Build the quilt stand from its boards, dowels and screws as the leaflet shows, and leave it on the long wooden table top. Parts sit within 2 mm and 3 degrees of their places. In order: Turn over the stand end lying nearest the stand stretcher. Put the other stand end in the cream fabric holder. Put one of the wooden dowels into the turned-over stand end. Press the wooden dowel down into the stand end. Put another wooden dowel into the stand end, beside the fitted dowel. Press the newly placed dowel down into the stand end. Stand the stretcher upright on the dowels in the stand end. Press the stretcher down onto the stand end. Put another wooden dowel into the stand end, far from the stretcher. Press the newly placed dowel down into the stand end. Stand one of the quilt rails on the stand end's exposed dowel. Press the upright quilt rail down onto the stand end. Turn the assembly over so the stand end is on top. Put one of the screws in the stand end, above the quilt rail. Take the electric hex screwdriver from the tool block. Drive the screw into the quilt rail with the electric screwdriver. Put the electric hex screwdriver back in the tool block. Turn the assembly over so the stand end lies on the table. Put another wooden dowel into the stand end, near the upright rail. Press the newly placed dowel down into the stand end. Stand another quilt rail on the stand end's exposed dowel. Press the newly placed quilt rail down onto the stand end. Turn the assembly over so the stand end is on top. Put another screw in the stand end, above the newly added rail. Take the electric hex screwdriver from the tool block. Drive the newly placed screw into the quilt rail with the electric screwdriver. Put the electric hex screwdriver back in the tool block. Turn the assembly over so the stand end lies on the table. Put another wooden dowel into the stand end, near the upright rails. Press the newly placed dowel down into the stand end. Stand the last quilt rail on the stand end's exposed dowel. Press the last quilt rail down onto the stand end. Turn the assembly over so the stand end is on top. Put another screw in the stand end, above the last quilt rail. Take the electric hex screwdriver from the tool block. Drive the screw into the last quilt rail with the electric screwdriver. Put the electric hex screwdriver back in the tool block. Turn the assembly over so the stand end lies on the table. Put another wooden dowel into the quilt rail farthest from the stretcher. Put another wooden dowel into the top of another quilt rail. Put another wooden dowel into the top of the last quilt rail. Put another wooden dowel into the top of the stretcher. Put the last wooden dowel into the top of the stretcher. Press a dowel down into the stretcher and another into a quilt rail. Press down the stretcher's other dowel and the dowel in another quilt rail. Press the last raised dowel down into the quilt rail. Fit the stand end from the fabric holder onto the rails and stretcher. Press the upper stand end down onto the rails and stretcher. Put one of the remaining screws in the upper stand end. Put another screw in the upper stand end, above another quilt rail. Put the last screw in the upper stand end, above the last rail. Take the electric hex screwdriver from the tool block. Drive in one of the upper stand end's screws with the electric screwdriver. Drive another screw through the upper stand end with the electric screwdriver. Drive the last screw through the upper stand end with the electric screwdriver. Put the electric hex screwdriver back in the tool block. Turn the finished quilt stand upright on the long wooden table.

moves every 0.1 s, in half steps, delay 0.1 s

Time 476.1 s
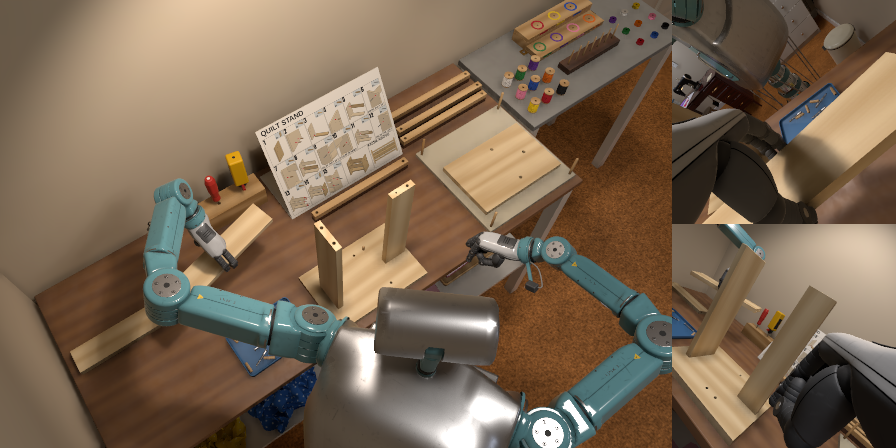C559 R580844431453588508432458560000t521544581i517548624m506544574e658794358 L425844438500599515418492557064t515491625i522413625m504413625e414786380

R442578523492548519500 L551442585512462481500
R442574523492548519500 L551436579510462477500
R448566520494542518500 L550430575508462473500
R456554516495534514500 L548426568505464470500
